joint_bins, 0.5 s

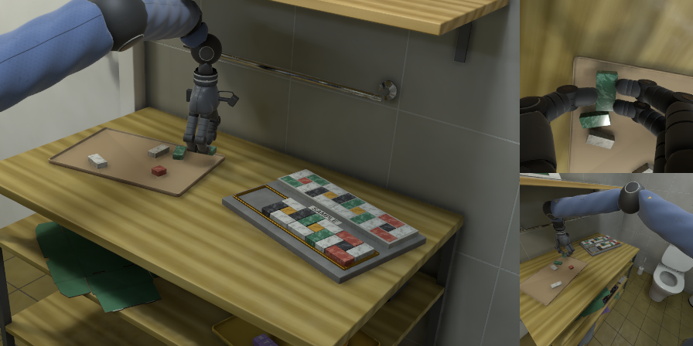R joints 109 9 -130 55 -69 36 -67, 1015 -123 48, 0 1 -100, -92 -40 0, 20, tips 0 -22 159, 15 20 160, -15 20 160. Torso joints 540. Base. Camera -149 -1284 793, 69 57 -44, 66 -75 5

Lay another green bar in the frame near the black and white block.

137 163 139 161 119 108 165 8 128 128 128 128 128 128 128 128 128 128 128 128 128
